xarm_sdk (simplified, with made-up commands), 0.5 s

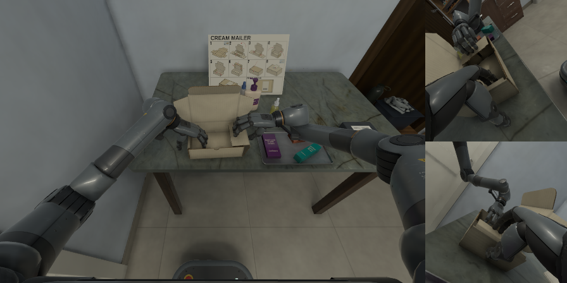R 595 -120 813, -3 60 -80, -2 80 60, 46, tips 17 15 124, 26 77 125, 6 78 125, -15 78 121. L 572 88 771, -1 3 -100, -16 99 3, 85, tips 17 4 123, 28 -97 125, 6 -97 125, -17 -98 121. Base. Head 0 50. Camera 124 -1 1332, 65 0 -76, 0 -100 0
right.set_servo_cartesian([595.1, -119.5, 813.3, 142.9, -0.6, -178.0])
right.set_gripper_position(404)
right.move_thumb(16.7, 15.4, 123.5)
right.move_index(26.3, 77.4, 124.7)
right.move_middle(5.6, 77.7, 124.5)
right.move_ring(-15.4, 77.9, 121.0)
left.set_servo_cartesian([571.8, 87.5, 770.8, 178.3, -0.4, -171.0])
left.set_gripper_position(750)
left.move_thumb(16.8, 4.1, 123.4)
left.move_index(28.2, -97.5, 124.9)
left.move_middle(5.6, -96.8, 124.9)
left.move_ring(-17.2, -97.8, 120.9)
base.move(0.0, 0.0, 0.0)
head.move(0.1, 49.9)

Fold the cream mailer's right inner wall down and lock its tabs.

right.set_servo_cartesian([596.1, -106.4, 811.6, 147.5, -0.7, -178.1])
right.set_gripper_position(394)
right.move_thumb(16.9, 16.4, 123.5)
right.move_index(26.6, 76.9, 124.7)
right.move_middle(5.6, 77.3, 124.2)
right.move_ring(-15.6, 78.1, 120.9)
left.set_servo_cartesian([570.4, 92.6, 758.3, 175.9, -1.4, -170.7])
left.set_gripper_position(743)
left.move_thumb(16.9, 4.0, 123.4)
left.move_index(27.9, -97.4, 124.9)
left.move_middle(5.6, -95.3, 126.5)
left.move_ring(-17.2, -97.5, 120.9)
head.move(0.1, 49.8)
